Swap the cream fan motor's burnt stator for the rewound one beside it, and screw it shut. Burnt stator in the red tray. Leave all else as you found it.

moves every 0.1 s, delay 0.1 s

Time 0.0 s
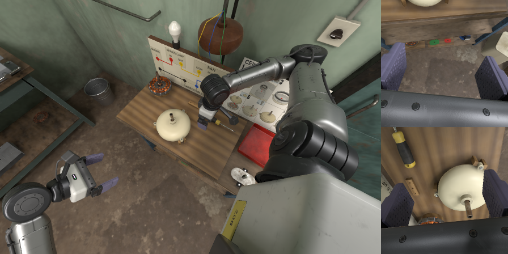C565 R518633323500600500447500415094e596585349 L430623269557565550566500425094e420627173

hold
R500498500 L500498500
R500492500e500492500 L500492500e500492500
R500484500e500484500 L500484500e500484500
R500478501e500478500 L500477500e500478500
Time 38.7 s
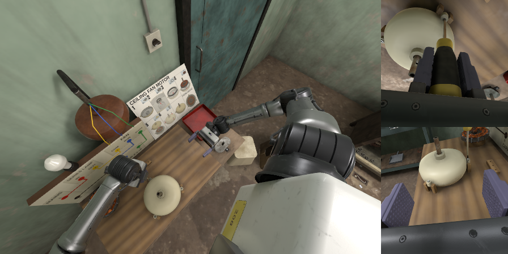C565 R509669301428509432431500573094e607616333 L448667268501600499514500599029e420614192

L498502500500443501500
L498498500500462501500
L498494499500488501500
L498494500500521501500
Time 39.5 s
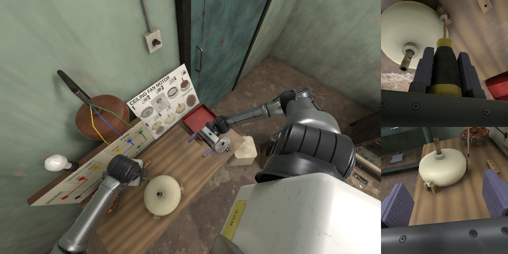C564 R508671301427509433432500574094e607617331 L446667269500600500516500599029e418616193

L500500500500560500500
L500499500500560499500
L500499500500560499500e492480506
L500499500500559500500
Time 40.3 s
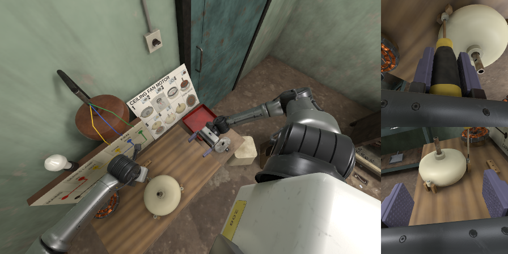C565 R509669301428509432431500573094e607616333 L448666269500600500595500469029e414600197

L500499500500560500500
L500499500500560500500
L500500500500559500500
L500500500499560500500
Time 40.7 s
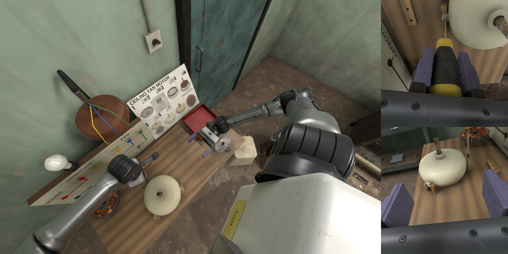C565 R509669301428509432431500573094e607616333 L448666269500600500538500407029e413594199

L500500500500560500500e499484508
L500500500500559499500
L499499500500559500500
L499499500500560500500
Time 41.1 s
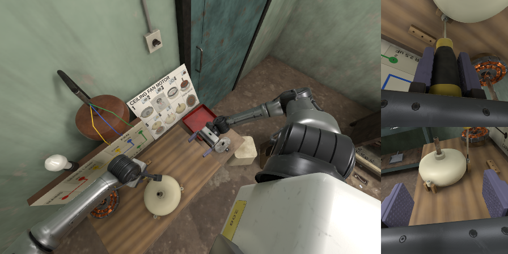C564 R508671301427509433432500574094e607617331 L446668269500600500452500412029e410590203

L500500500500556500500
L500504500499536500500
L500508500
L500506500500502500500
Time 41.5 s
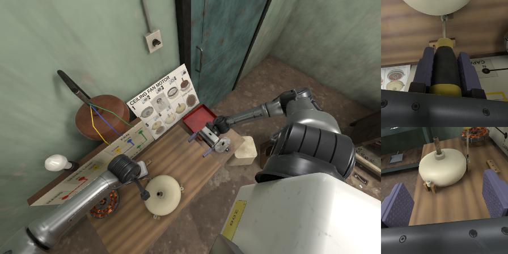C564 R508671301427509433432500574094e607617331 L446668269500600500410500457029e410586205

L500503499
hold
hold
L500502500500476500500
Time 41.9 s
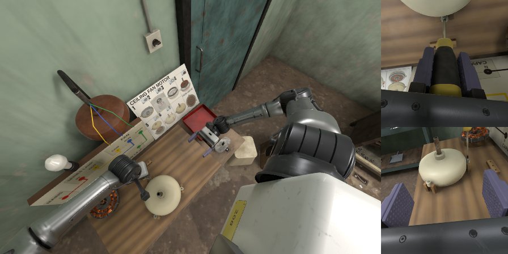C564 R508671301427509433432500574094e607617331 L446669269500600500409500459029e411587205

L500502499500451500500
L500502499500440500500
L500502500500440500500
L500502500500440500500
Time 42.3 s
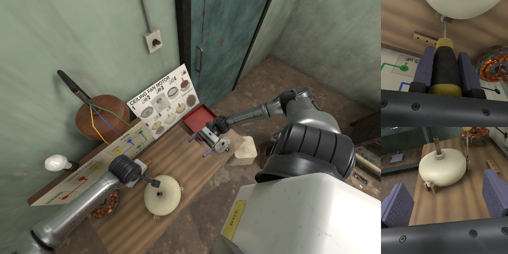C564 R508671301427509433432500574094e607617331 L446669269500600500453500412029e411590203

L500502500501439500500e501513494
L500502500501439500500
L500502500501439500500
L500502501501439500500
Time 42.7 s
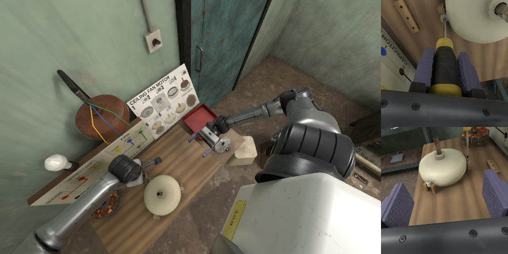C565 R509669301428509432431500573094e608616333 L448667268500600499538499407029e413593200

L500502501501438500500
L499502501501439500500
L499502501501439501500
L499502501501439501500
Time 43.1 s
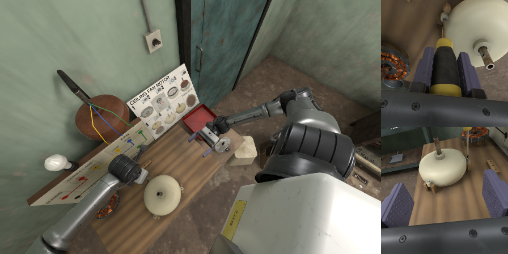C565 R509669301428509432431500573094e607616333 L448667268500600499595499469029e415600197

L499502501501439501500
L499502500502439501500
L499502500501439501500e505516491
L498502501501439501500
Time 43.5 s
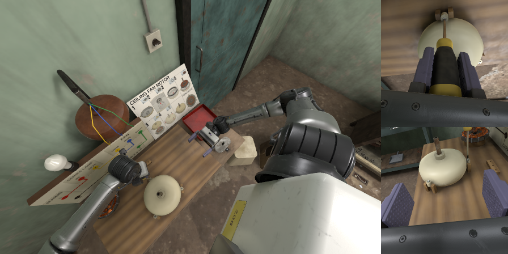C565 R509669301428509432431500573094e607616333 L448667268501600499590500543029e417607194

L498502501501439501500
L499502500501438502500
L498502500501438502500
L498502500501439501500
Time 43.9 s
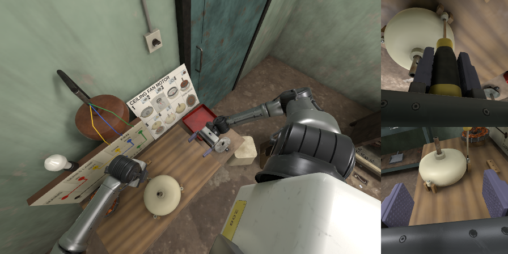C565 R509669301428509432431500573094e607616333 L448667268500600499514501599029e420614192

L498502500500443501500
L498498500500463501500
L498494500500488501500
L498494500500520501500
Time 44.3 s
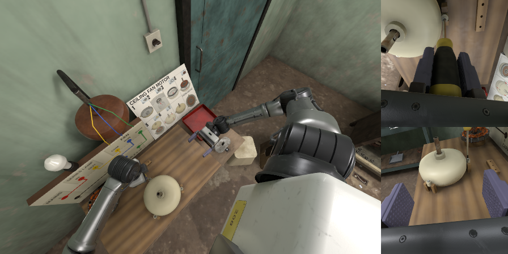C565 R509669301428509432431500573094e607616333 L448667268500600500453500588029e424622190

L499497500500545500500
L500499500500557500500
L500499500500560500500e488478505
L500500500500560500500
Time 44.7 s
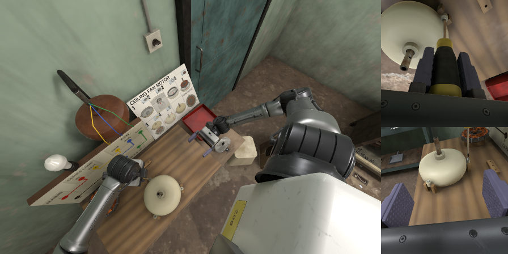C565 R509669301428509432431500573094e607616333 L448666268499600500515500599029e421616191

L500500500500559499500
L500500500500559499500
L500499500500560500500
L500499501500560500500
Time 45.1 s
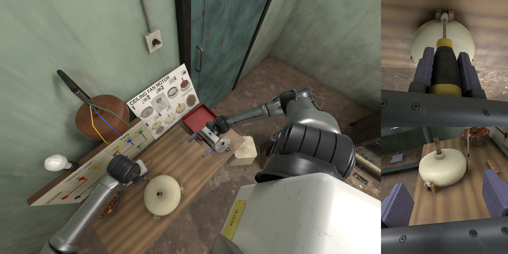C565 R509669301428509432431500573094e607616333 L448666268500600500585500553029e417608194

L500499501500560500500
L500500500500560500500
L500500499500560500500
L501500500500559500500
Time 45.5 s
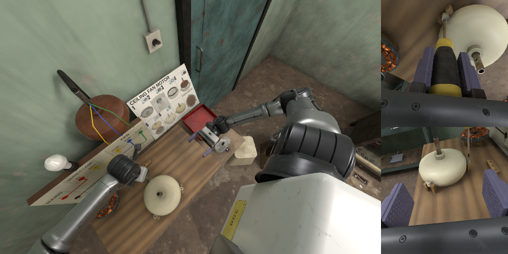C565 R509669301428509432431500573094e607616333 L448666269500600500595500469029e415601196

L500499500500560500500e496482507
L500499500500560500500
L500499500500560500500
L500500500499560500500
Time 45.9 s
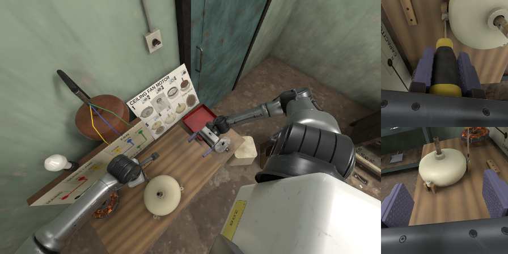C565 R509669301428509432431500573094e607616333 L448665269500600500538501407029e413594199

L500500500499560500500
L500500500500559500500
L500499500500559499500
L500499500500560500500
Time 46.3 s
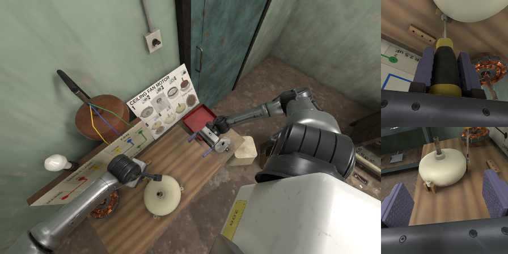C565 R509669301428509432431500573094e607616333 L448666268500600500454500411029e413589201

L500500500500556500500
L500504500500536500500
L499508500
L500506500500502500500
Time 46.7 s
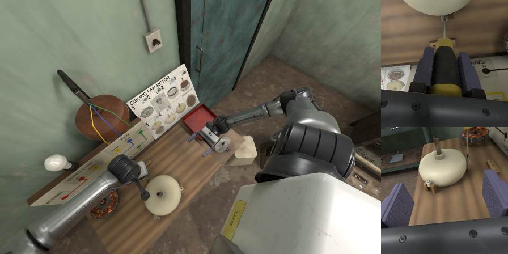C565 R509669301428509432431500573094e607616333 L448667268500600500410500457029e413585203

hold
hold
L500502500500478500500
L500502500500455500500e501508498
L500502500500445500500
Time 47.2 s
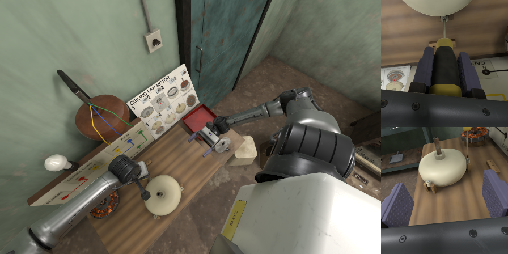C565 R509669301428509432431500573094e607616333 L448667268500600500415500448029e413586203

L500502499500444500500
L500502499501444500500
L500502500501444500500
L500502500500443500500
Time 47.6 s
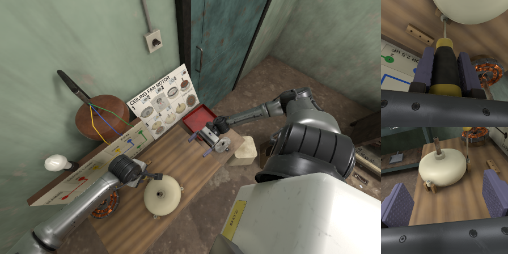C565 R509669301428509432431500573094e607616333 L448667268500600499468499405029e413591201

L500502501500443500500
L500502500501443500500
L500502500501444500500
L499502500501444500500
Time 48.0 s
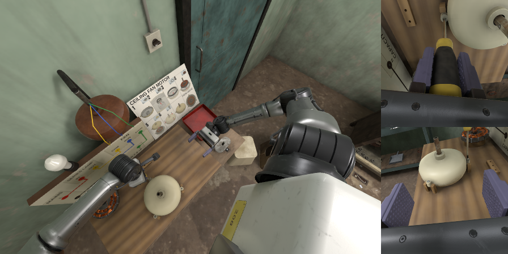C565 R509669301428509432431500573094e607616333 L448667268500600499554499416029e414597199

L499503501501443500500
L500502501501443501500
L500502501501443501500e504514494
L499502501501444501500
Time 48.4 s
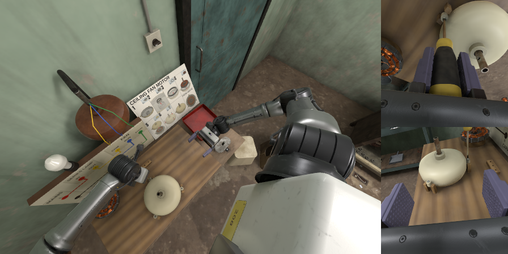C565 R509669301428509432431500573094e607616333 L448667268500600499598499481029e415603196

L499502501501447501500
L499502500501466501500
L499502500501486501500
hold
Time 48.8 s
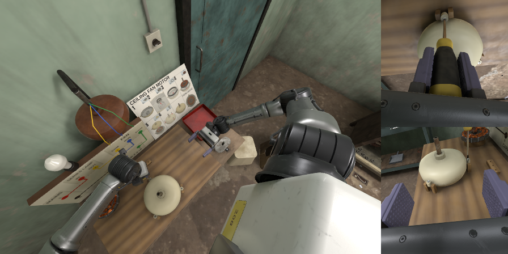C565 R509669301428509432431500573094e607616333 L448667268500600499589500546029e417608194

hold
L499501500501489501500
L500500499501478501500
L500499499501473501500
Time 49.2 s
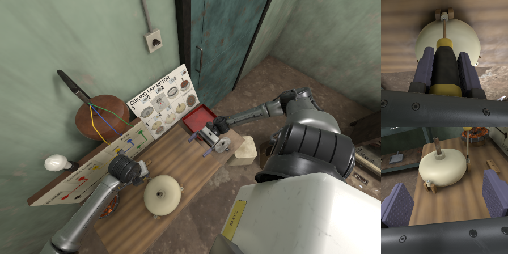C565 R509669301428509432431500573094e607616333 L448667268501600499585500553029e417609194

L500498500500473501500
L500497500500475500500
L499497500500476500500
L499498500500478500500
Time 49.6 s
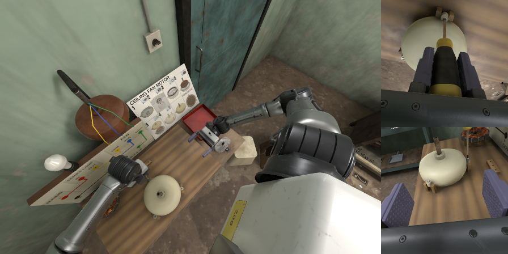C565 R509669301428509432431500573094e607616333 L448666268500600500559500581029e419612192

L500497501500481500500
L501496500500484500500
L501495500500488500500
L500491500500493500500
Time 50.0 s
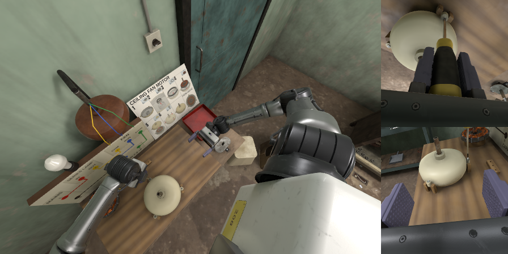C565 R509669301428509432431500573094e607616333 L448665268500600500533500594029e420614192

L499487501500501500500
L499484501500523500500
L501483500500545500500
L508485498500556500500
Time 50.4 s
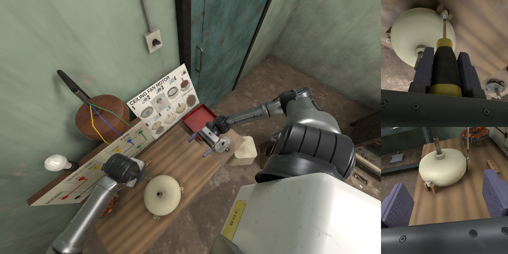C565 R509669301428509432431500573094e607616333 L448660268500600500540500592029e418612192

L516488496500558500500
L526494493500558500500e495483509
L533498490500558500500e498486512
L537500489500559500500e500488514
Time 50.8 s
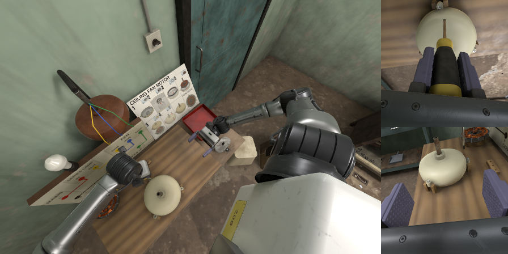C565 R509669301428509432431500573094e607616333 L454656267500600500594500533029e415603195

L539499489500558499500
L540499489499558499500
L540500489499558500500
L540500490500558500500
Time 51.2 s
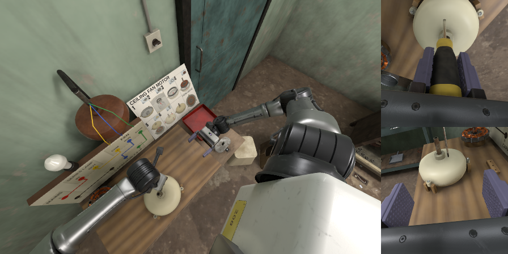C565 R509669301428509432431500573094e607616333 L470655262500600500587500451029e416599202

L538500490500558500500
L533503491500558499500
L526507493500558499500
L516513496500558500500
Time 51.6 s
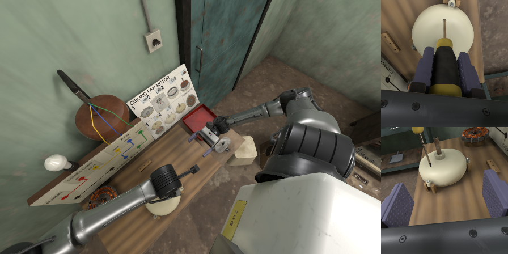C565 R509669301428509432431500573094e607616333 L486656258500600500520500402029e420595213

L507518499500558500500
L502518500500558500500
L500513500500554500500
L500506500500535500500e503486510
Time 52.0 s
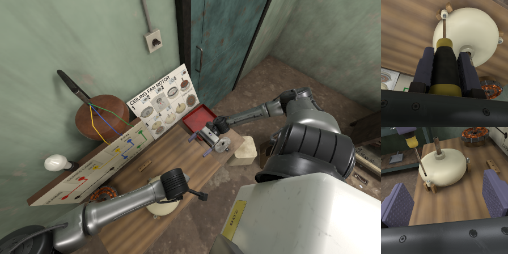C565 R509669301428509432431500573094e607616333 L491663257500600500440500420029e423591220

hold
L500500500
L500500500500500500500
hold
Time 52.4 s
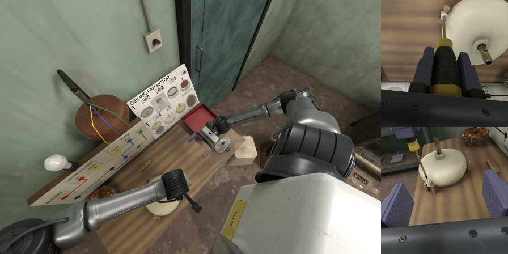C565 R509669301428509432431500573094e608616333 L491664257500600500418500442029e424587222

hold
L500503501
L500507501
L500509500
L500509500
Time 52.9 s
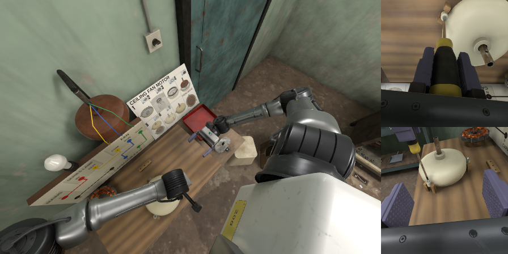C565 R509669301428509432431500573094e608616333 L491666257500600500418500442029e424588222

L500506500
hold
hold
L500502500500492500500
L500502500500482500500
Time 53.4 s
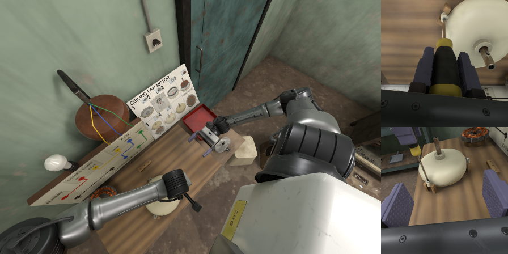C565 R509669301428509432431500573094e608616333 L491668257500600500418500442029e424589222

L500502499500466500500
L500502499501453500500
L500502499501446500500
L500502500500444500500
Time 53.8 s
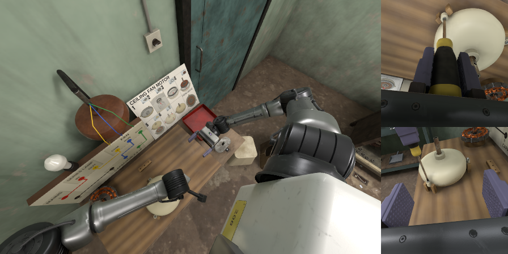C565 R509669301428509432431500573094e608616333 L491668257500600500451500413029e424595219

L500502500500444500500
L500502500501444500500
L500502500501443500500
L500502500501443499500
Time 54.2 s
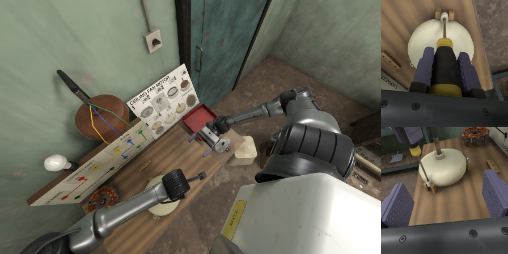C565 R509669301428509432431500573094e608616333 L491668257499600499528500404029e425606213

L499502500501444499500
L500502500501444500500
L500502501501443500500
L500502501501444500500
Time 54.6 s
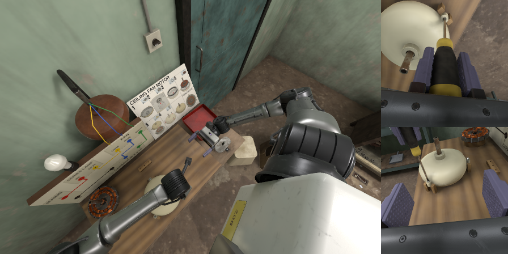C565 R509669301428509432431500573094e608616333 L491668257500600499589500454029e428617206

L500502501501444500500
L500502501501444500500
L499502501501444500500e510515490
L499502501501444500500e503504496
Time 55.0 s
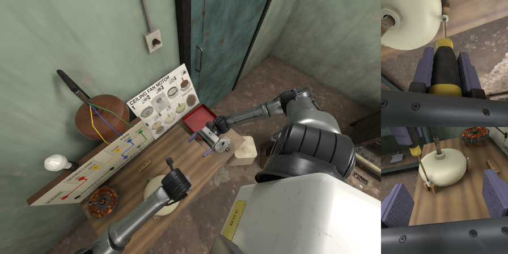C565 R509669301428509432431500573094e608616333 L491668257500600499595501532029e434629200

L499502501501444500500e501502498
L500502501501444501500e502504498
L500502501501443501500e501502499
L499502501501447501500e505506496
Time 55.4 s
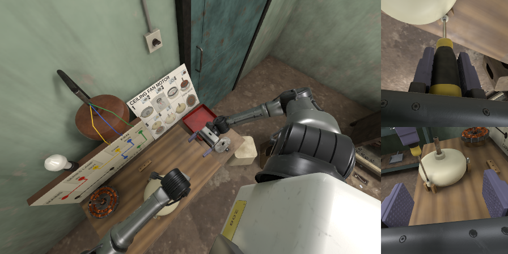C565 R509669301428509432431500573094e607616333 L491668257500600499542500591029e435631199

L499498501500466500500
L499494500501490501500
L499494500501522501500
L500497500500546500500
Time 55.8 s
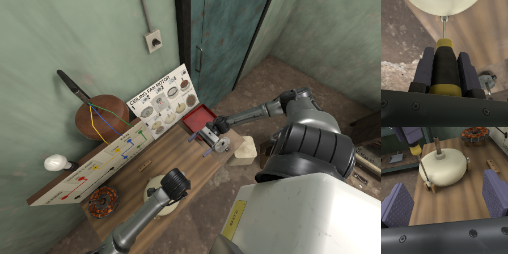C565 R509669301428509432431500573094e607616333 L491667257500600500495500600029e436632198

L500499500499557500500
L500499500500559500500
L499500500500560499500
L499500499499560500500e486469516
